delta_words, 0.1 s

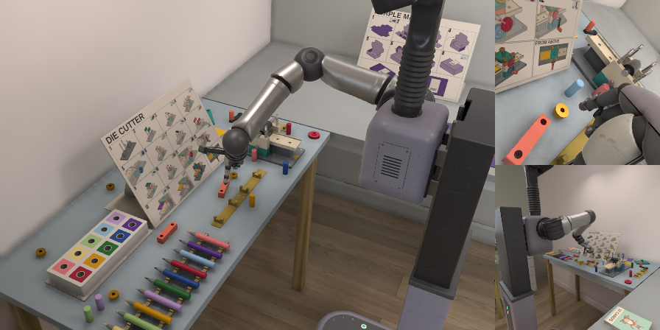R -50 923 1237, -16 99 4, 21 0 98, 60, tips 13 -10 103, 13 88 104, 5 37 64, -8 34 55. Base. Camera 1007, 0 59 81, 100 0 0

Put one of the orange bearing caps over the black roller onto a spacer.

R close 3t500503501i500498501m500500498r500500500 B500500500
